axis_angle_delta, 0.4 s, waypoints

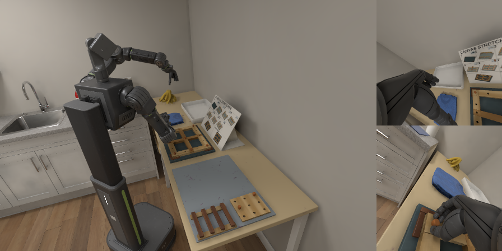R 495 7 871, -1 3 -100, 87 49 1, 14, tips 13 26 104, 20 52 105, 5 52 105, -8 34 48, -19 34 44. L 550 -91 1277, 0 0 -100, -100 0 0, 81, tips 13 10 103, 18 -89 104, 3 -90 105, -11 -90 102, -24 -88 86. Base. Camera -592 -925 1682, 73 48 -48, 50 -86 -8

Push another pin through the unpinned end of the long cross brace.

right position: -0.3 -2.2 2.7; rotation: -0.82 -0.57 0.08 0.2; gripper: 3.5; thumb: 0.0 -0.9 0.0; index: 0.0 1.1 0.0; middle: 0.0 1.1 0.0; ring: 0.0 -0.1 0.3; little: 0.1 -0.2 0.3
left position: 0.0 -0.1 0.0
base: 0.0 0.0 0.0
